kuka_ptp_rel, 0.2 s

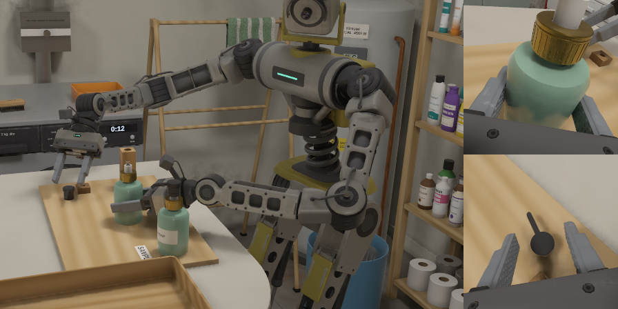R joints 56 44 -54 81 -103 52 -18, 615 -194 61, 53 48 -70, 68 -74 0, 52. L joints 42 28 -60 92 -139 18 9, 565 -18 56, 64 -72 -26, -75 -66 0, 63. Torso joints 429. Base. Camera 1234 1238 653, -58 -75 -32, -80 60 4

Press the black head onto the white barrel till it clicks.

R: PTP_REL {A1 -0.94, A2 -0.33, A3 -0.25, A4 -0.59, A5 -0.21, A6 -1.15, A7 -0.62}
L: GRIP(52.6)
